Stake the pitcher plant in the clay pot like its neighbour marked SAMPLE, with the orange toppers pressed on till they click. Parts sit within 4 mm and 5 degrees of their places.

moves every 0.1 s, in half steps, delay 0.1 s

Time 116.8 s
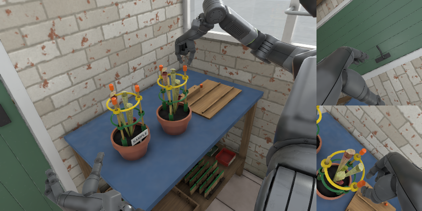C534 R520587452500600500417500556010t515529624i515564626m506543574r490540566l478539560e602583457 L444595330468492594594490531096t515512623i521394624m504394625r487393622l472396602e536653277

Rt500504500i500494500
hold
Rt500504500i501493499
Rt500504500i501493500
Rt500504500
Rt500504500i501494499
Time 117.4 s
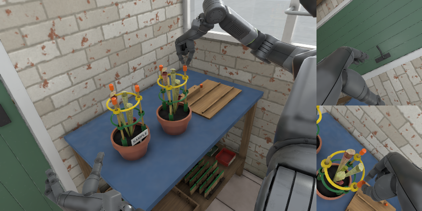C534 R520587452500600500417500556000t515535624i516556626m506543574r490540566l478539560e602583457 L444595330468492594594490531096t515512623i521394624m504394625r487393622l472396602e536653277

Rt500504500
Rt499504500
R499500497t500505500
R498506499t500504500
R498510499t500505498i500495499m500500499r500500499l501500499
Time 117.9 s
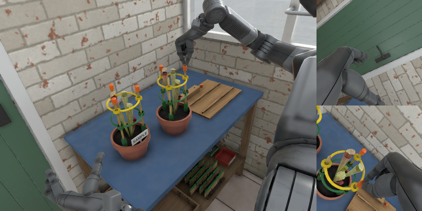C534 R520587452500600500417500556000t515540625i517552625m506543574r490540566l478539560e602583457 L444595330468492594594490531096t515512623i521394624m504394625r487393622l472396602e536653277

R499512502m500500497r500500497l501500498
R500514500i501494498l500500497
R500518500t501506498i501494498m500500497r500500497
R500524500t501510497i501491497m500500497r500500497l500500498
R502530501t502512496i502489496m500500497r500500497l501501498
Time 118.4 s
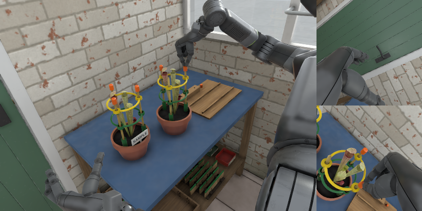C534 R520589452499600500417499556000t515539624i517550625m506543571r490540563l478539557e603585457 L444594330468492594594490531096t515512623i521394624m504394625r487393622l472396602e536653277

R501534503t501508498i501493498m500500497l501501498
R501534503r500501498l500501498
R499530502
R499522502
R497512501
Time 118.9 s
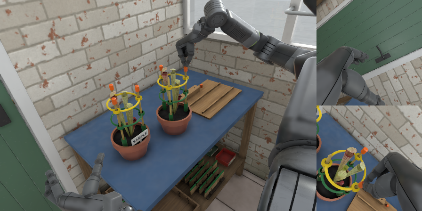C534 R520590452498600501417498556000t514539624i517549625m506543567r490541559l478541554e604585456 L445594330468492594594490531096t515512623i521394624m504394625r487393622l472396602e536653277

R497502501
R498492499t501506499i500498500m500500501r500500501l500500501
R500486500m500500503r500500503l500499502
R500484500t501512497i501493497
Rt501514495i502488495m500501499r499501499l501500499
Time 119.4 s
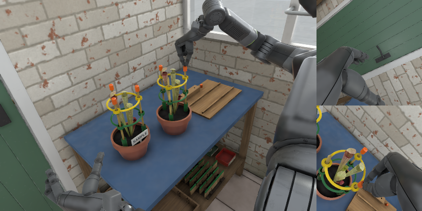C534 R520588452500600500417500556000t515540625i517551626m506543569r490541561l478540555e603584457 L444595330468492594594490531096t515512623i521394624m504394625r487393622l472396602e536653277

R499494497i502487495m500500497l501501498
Rr500500497l501501498
Rm500500497r500501497l500501498
Rt502512496m500500497r500500498
Rt502508497i501492497m500500499r499500500
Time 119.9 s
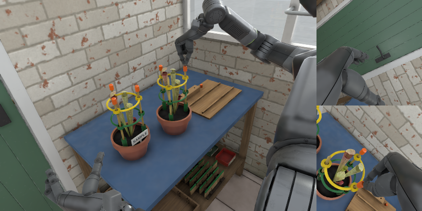C534 R520588452500600500417500556000t514542624i517551625m506544566r490542558l479541553e602584457 L444594330468492594594490531096t515512623i521394624m504394625r487393622l472396602e536653277

Rt502497499i500503499m500500505r500499504l500500502
Rt501487500i499513500m500499508l500499504
Rt501486500i499515500m500499507
Rm500500505r500500502
Rm500501502r500500502l500500502
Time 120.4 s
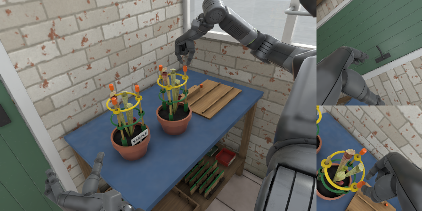C534 R520587452500600500417500556005t515532624i516561625m506543572r490541562l478540556e602584457 L444594330468492594594490531096t515512623i521394624m504394625r487393622l472396602e536653277

Rt500499500i499502500r500500502
Rr500500502l500500502
R500498500496502502500r500500502
R502498501493502505500
R503498502486500508500r500499501l501499501
R503500502481500512500e531506499
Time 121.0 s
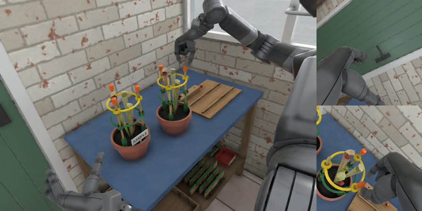C534 R519587452498600498418500557013t515527624i515567625m506544574r490541565l478540558e603584457 L444595330468492594594490531096t515512623i521394624m504394625r487393622l472396602e536653277

R503502502477500517500
R504502505473500519500
R504502505473500519500
R502500504474502517500
R502502501480502514500
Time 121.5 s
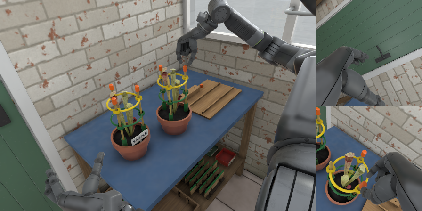C534 R520588452485597478418500557013t515527624i515567625m506544574r490540566l479539559e611587456 L444594330468492594594490531096t515512623i521394624m504394625r487393622l472396602e536653276

R502504501485500510500
R500510500492500507500
R499518497
R499522497
R498520499
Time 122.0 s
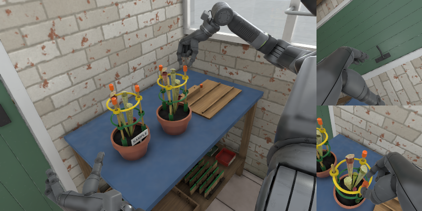C534 R520590452477592468418500557013t515527624i515567625m506544574r490540566l479539559e617590455 L444594330468492594594490531096t515512623i521394624m504394625r487393622l472396602e536653277

R498512499
hold
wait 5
R498500499
hold
hold
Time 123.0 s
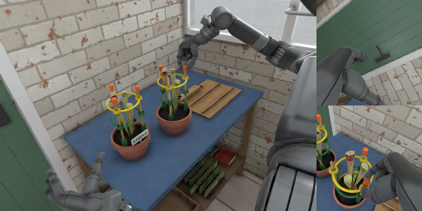C534 R520593452477592468418500557013t515527624i515567625m506544574r490540566l479539559e618591455 L444594330468492594594490531096t515512623i521394624m504394625r487393622l472396602e536653277

hold
Rt500504500i500497500
Ri500496500
Rt500504500
Rt500504500i501496500
Ri501496500
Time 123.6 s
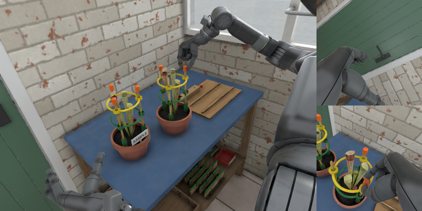C534 R520593452478592468418500557007t515531624i515563625m506544574r490540566l479539559e618591455 L444594330468492594594490531096t515512623i521394624m504394625r487393622l472396602e536653277

Rt499504500i500496500
Rt500501500i500499500
Rt500505498i500495498m500500499r500500499l500500499
Rt501508497i501491497m500500497r500500497l500500497
Rl501500497
Rt501508498m500500497r500500497
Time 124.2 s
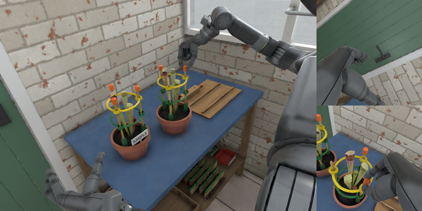C534 R520593452478592468418500557004t515534624i516560625m506544573r490540565l479539558e618591455 L444594330468492594594490531096t515512623i521394624m504394625r487393622l472396602e536653277

R498496499m500500497r500500497l501501498
R498494499m500500497l500500498
R498492499m500500497r500500497l500500498
Rm500500497r500501497l500500498
R499496497
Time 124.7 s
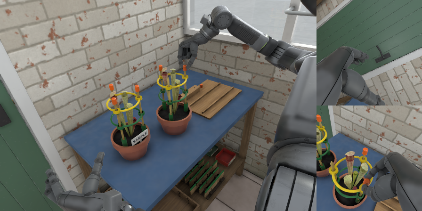C534 R520592452477592468418500557004t515534624i516560625m506544568r490540560l479540554e617591455 L444594330468492594594490531096t515512623i521394624m504394625r487393622l472396602e536653277

Rm500500497r500501498l500501498
hold
Rm500500497r500501498
hold
R500502500500498500500m500501498r499501499l500501499
R500504500
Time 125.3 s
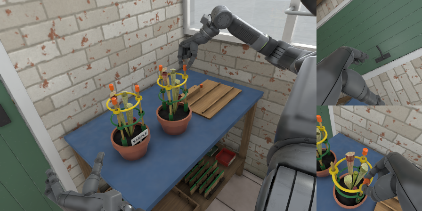C534 R520592452478592468418500557004t515534624i516560625m507544563r490541556l478541552e617590455 L444594330468492594594490531096t515512623i521394624m504394625r487393622l472396602e536653277

R500504500
Rr500502499
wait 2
Rt500505499i501495499r500499500
Rt500501500i500499500r500499500
Rt500499500i500501500
Rt500498500i500501500
Rt500498500i500502500
Rt500497500i499503500
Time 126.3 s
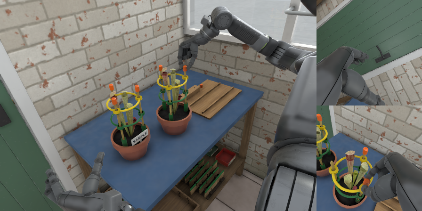C534 R520593452478592468418500557007t515532624i516562626m507545563r490542556l478542551e618591455 L444594330468492594594490531096t515512623i521394624m504394625r487393622l472396602e536653277

Rt500497500m500500501r500500501l500500501
Ri500502500m500499505r500499502l500499504
Rm500499504r500498506l500499503
Rt500499500i500501500m500499507r500499504l501498505
Rm500500504l501500503
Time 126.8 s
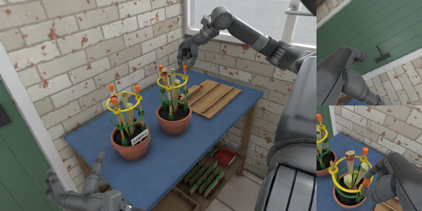C534 R520593452478592468417500557011t515529624i515565626m507544567r490541560l478541554e618591455 L444594330468492594594490531096t515512623i521394624m504394625r487393622l472396602e536653277

Rm500501504r500500502l500500503
R499492497m500500502l500500502
R499478497m499500502r500500502
R502460501501502498500m499500502r500500502
R504442509501506498500m500500502r500500502l501500501
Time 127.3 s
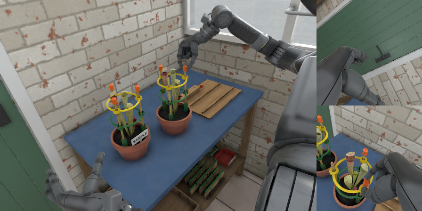C534 R520591452478592468417500557012t515528624i515566626m506544572r490541563l478540558e617590455 L444594330468492594594490531096t515512623i521394624m504394625r487393622l472396602e536653277

R509440521502516497500m500500502r500500502
R514462536503526495500r500500502
R520488546507534492500l500499501
R525502553508538491500
R526508556507538492500
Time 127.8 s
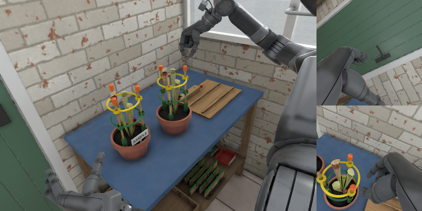C534 R523582460476594475429501571012t515528624i515566626m506544574r490541566l479539559e614585456 L444594330468492594594490531096t515512623i521394624m504394625r487393622l472396602e536653277

R526512559507538492500
R527522561507540492500
R530530565506540494500
R533544572505538496500
R535556575502534497500
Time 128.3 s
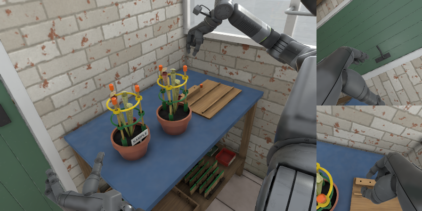C534 R530588476475596487456501590012t515528624i515566626m506544574r490541566l478539560e618584456 L444595330468492594594490531096t515512623i521394624m504394625r487393622l472396602e536653277

R537570576502532497500
R535574575501530498500
R535578575502528501500
R534578574502526501500e530504492
R535578573502526501500
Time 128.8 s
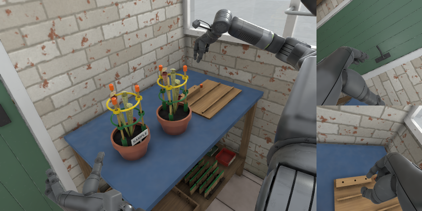C534 R539605495474596494480501598012t515528624i515566626m506544574r490541566l478539560e627587454 L444594330468492594594490531096t515512623i521394624m504394625r487393622l472396602e536653276

R533576572500526500500
R535578573500526500500
R533578572500526500500
R535578573502526501500
R535578573502528501500
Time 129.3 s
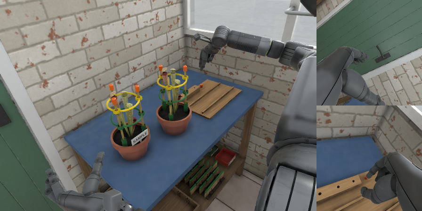C534 R547625513473596500502501600012t515528624i515566626m506544574r490541566l478539560e629590452 L444594330468492594594490531096t515512623i521394624m504394625r487393622l472396602e536653277

R534578570502526501500
R531578566502524501500
R526576556501520498500
R518576540501516498500
R510568522
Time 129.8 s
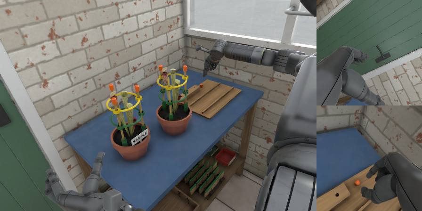C534 R555644530474596505521501598012t515528624i515566626m506544574r490541566l478539560e624597452 L444594330468492594594490531096t515512623i521394624m504394625r487393622l472396602e536653277

R504554509502504501500
R499532502
R499514497
R499502497
hold
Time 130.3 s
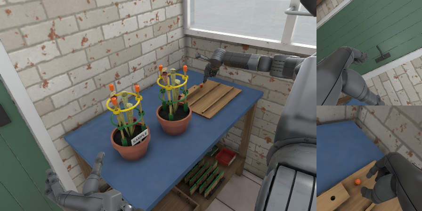C534 R556654532473596506524500597012t515528624i515566626m506544574r490541566l478539560e621601451 L444594330468492594594490531096t515512623i521394624m504394625r487393622l472396602e536653276

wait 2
R493512505
R487524511500502500500
R482534511
R485532510
R487530506
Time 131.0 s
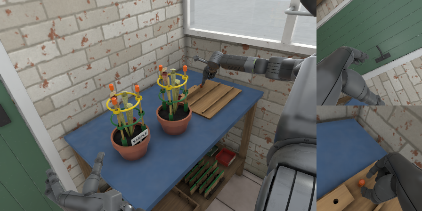C534 R553659534473596506525501597012t515528624i515566626m506544574r490541566l478539560e617604451 L444595330468492594594490531096t515512623i521394624m504394625r487393622l472396602e536653277

R489522503
R493512501
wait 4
R501498498
hold
R501496498
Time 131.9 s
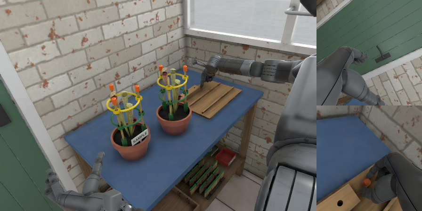C534 R552664535473596506525500597012t515528624i515566626m506544574r490541566l478539560e612606450 L444594330468492594594490531096t515512623i521394624m504394625r487393622l472396602e536653277

hold
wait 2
Rt500503500i500496500
Rt500505500i500494500
Ri500494500
Rt500504500i501494500
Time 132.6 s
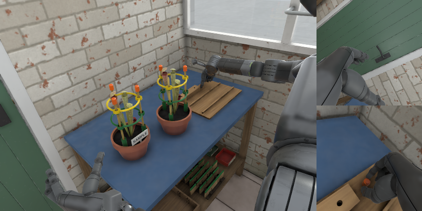C534 R552663535473596506525500597008t515530624i515563626m506544574r490541566l478539560e613606450 L444594330468492594594490531096t515512623i521394624m504394625r487393622l472396602e536653277

Rt500500499i500497500
Rt500504499i501494498m500500499r500500499l500500499
Rt501509497i502491496m500500497r500500497l501500497
Ri501492497
R500496500t501510498m500500497r500500497l501501497
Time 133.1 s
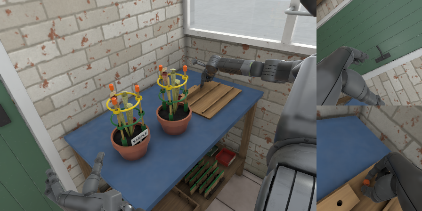C534 R552663535473596506525500597005t515532624i516558625m506544573r490541565l479539559e613606450 L444594330468492594594490531096t515512623i521394624m504394625r487393622l472396602e536653277

R500480500m500500497r500500497l501501497
R499462497t501509498i501492498m500500497e512482507
R497440489502496501500m500500497r500500497l500500498e525474509
R491428479502492501500e532470509
R483414461500484500500m500500497r500501497l500500498
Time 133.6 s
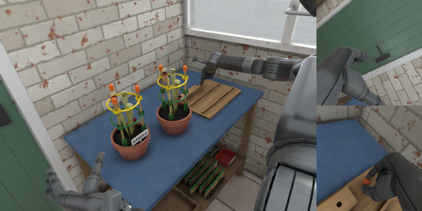C534 R552658534473596507524500597004t515533624i516559626m506544568r490540560l479540554e615603451 L444594330468492594594490531096t515512623i521394624m504394625r487393622l472396602e536653277

R478412442500478500500
R473410430500474500500
R471412426500472500500m500500497r499501498l500501499
R469410425498472499500
R470410428498472499500
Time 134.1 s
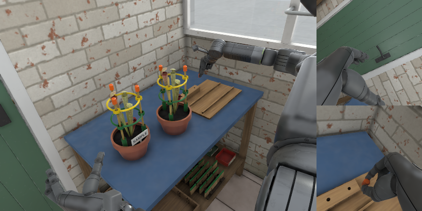C534 R547637521472596503507499600004t515533624i516559626m506545565r490541557l479540552e625595452 L444594330468492594594490531096t515512623i521394624m504394625r487393622l472396602e536653276

R470410428498472499500r500501499l500501499
R471410426500470500500
R469410425500470500500
R469412425498472499500
R468410427498472499500
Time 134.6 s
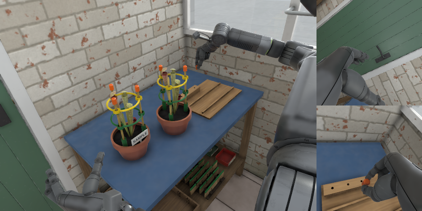C534 R540616503473596496483499599004t515533624i516559626m506545563r490543556l478542551e629589453 L444594330468492594594490531096t515512623i521394624m504394625r487393622l472396602e536653277

R470412428500472500500e483478509
R468410427500472500500
R469412425500472500500
R464418422498468499500
R460426417498466499500
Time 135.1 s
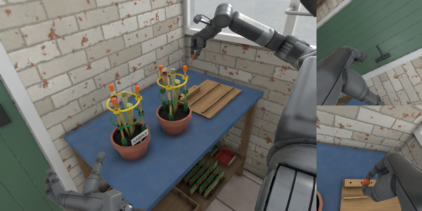C534 R534596487474596491463499593004t515533624i516559626m506545563r490543556l478542551e624585455 L445594330468492594594490531096t515512623i521394624m504394625r487393622l472396602e536653277

R449438411497464501500
R446456409500462500500
R441472409500460500500
R438484407500458500500
R437494409498460499500
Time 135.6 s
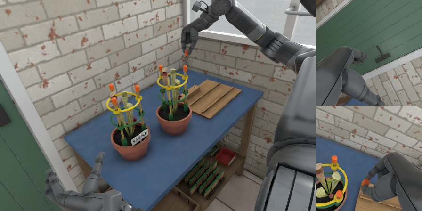C534 R523582466479596484438499578004t515533624i516559626m506545563r490543556l478542551e610583457 L444594330468492594594490531096t515512623i521394624m504394625r487393622l472396602e536653277

R436496411500460500500e439500498
R436498411500460500500
R439500413500460500500
R445512423500466500500
R457522441499474502500
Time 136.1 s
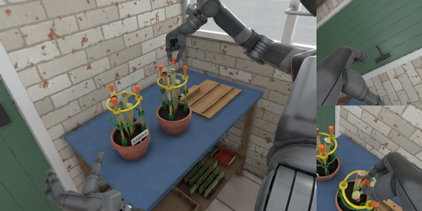C534 R507581442487596477413500550004t515533624i516559626m506545563r490543556l478542551e594584456 L444594330468492594594490531096t515512623i521394624m504394625r487393622l472396602e536653277

R474530465499484502500
R491532483
R500520496
hold
hold
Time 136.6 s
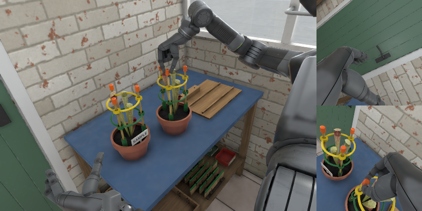C534 R501587434489596475408500538004t515533624i516559626m506545563r490543556l478542551e590588454 L444595330468492594594490531096t515512623i521394624m504394625r487393622l472396602e536653277

R500498500
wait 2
R501506498498500499500
R504512498
R502518497
R501518498
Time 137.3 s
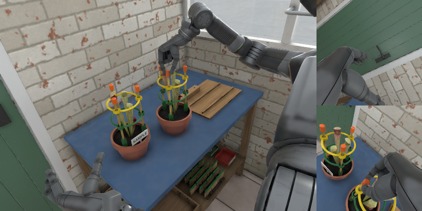C534 R502588434490596474408500538004t515533624i516559626m506545563r490543556l478542551e591589454 L444595330468492594594490531096t515512623i521394624m504394625r487393622l472396602e536653277

R500516500
R500514500
hold
hold
hold
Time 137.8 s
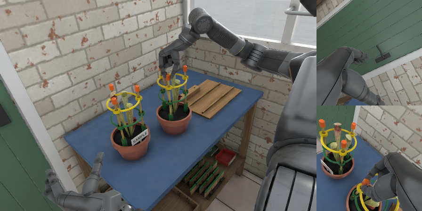C534 R502592433490596474408500538004t515533624i516559626m506545563r490543556l478542551e592591454 L444595330468492594594490531096t515512623i521394624m504394625r487393622l472396602e536653277

Rt501507498i501494498
Rt500502499i500498499
Rt500499500i500501500
Rt500499500i500501500
Rt500498500i500502500
Rt500498500i499502500
Rt500497500i499503500
Rt500499500i499503500m500499503r500498502l500499501
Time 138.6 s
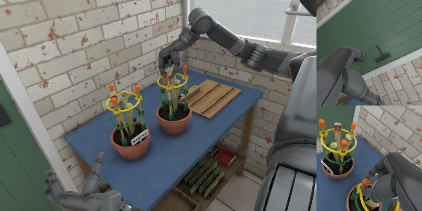C534 R502592433490596474408500538008t515530624i515562626m506544563r490543556l478542551e592591454 L444595330468492594594490531096t515512623i521394624m504394625r487393622l472396602e536653277

Ri500502500m500499507r500498506l501498505
Rm500500505r500500505l500499504
Rm500500503r500500503l500499503
Rm500500502r500500502l500500502
Rm500500502r500500502
R501494498505500498500m500500502r500500502l501500502
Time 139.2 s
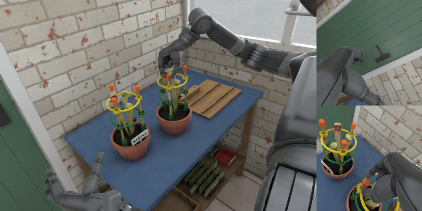C534 R502592433490596474408500538010t515529624i515565626m507543570r490541562l478540556e592591454 L444595330468492594594490531096t515512623i521394624m504394625r487393622l472396602e536653277

R499490497512500495500m500500502r500500502
R498484495518500492500m500500502r500500502l500500502
R498482495524500491500m500500502r500500502l500500502
R499480493527500490500m500500502
R498482495527500490500m500500502r500499501
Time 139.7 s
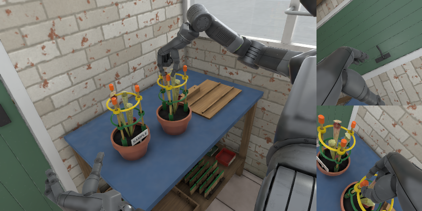C534 R502590433494599487408500538010t515529624i515565626m507543573r490541565l478540559e588587454 L444595330468492594594490531096t515512623i521394624m504394625r487393622l472396602e536653277

R498484495521500491500r500499501
R500490496513500494500
R501494498506500497500
hold
hold
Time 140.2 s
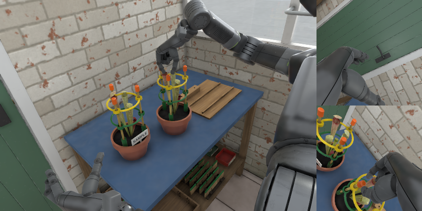C534 R502587433500600500408500538010t515529624i515565626m507543574r490540566l478540559e583582453 L444595330468492594594490531096t515512623i521394624m504394625r487393622l472396602e536653277

hold
Rt500503500i500495500
Rt500505500i500493500
Rt500505500i501493500
Rt500505500i501493500
Rt500504500i501493500
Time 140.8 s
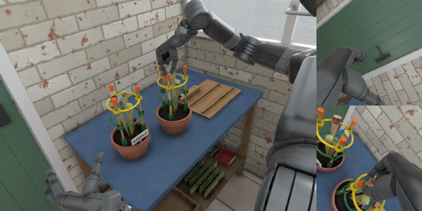C534 R502587433500600500408500538002t515534624i516558626m507543574r490540566l478540559e583582453 L444595330468492594594490531096t515512623i521394624m504394625r487393622l472396602e536653277

Rt500504500i501493499
Rt500505500
R498502499t500505500
R498506499500498500500t500505500
R498510499t500505498i500496498m500500499r500500499
